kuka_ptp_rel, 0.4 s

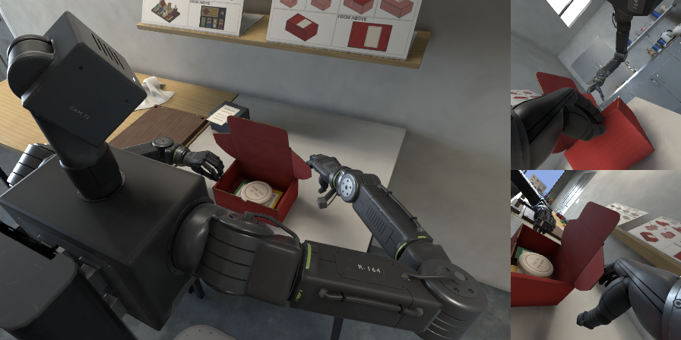R joints 42 69 -61 114 89 -19 -23, 497 -177 141, 30 35 -89, 57 68 46, 60, tips 12 3 105, 17 76 106, 3 75 105, -10 76 102, -23 78 91. L joints 27 48 -48 87 146 -60 -103, 439 119 82, 3 -75 -66, -2 66 -75, 5, tips 13 -32 105, 18 -49 106, 3 -50 105, -10 -47 102, -24 -53 93. Torso joints 716. Base. Camera -148 -388 817, 62 38 -69, 46 -88 -8

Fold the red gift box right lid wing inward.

R: PTP_REL {A1 -19.52, A2 -15.80, A3 18.04, A4 12.46, A5 -48.77, A6 -24.87, A7 38.83}
R: GRIP(60.3)
R: SET_index({index_x 0.5, index_y -0.1, index_z -1.0})
L: PTP_REL {A1 0.07, A2 -0.08, A3 -0.01, A4 -0.17, A5 -0.01, A6 -0.09, A7 0.02}
L: GRIP(1.7)
L: SET_index({index_x 0.2, index_y 1.5, index_z 0.3})
L: SET_middle({middle_x -0.2, middle_y 1.7, middle_z 1.7})
L: SET_little({little_x 0.3, little_y 1.8, little_z -0.4})
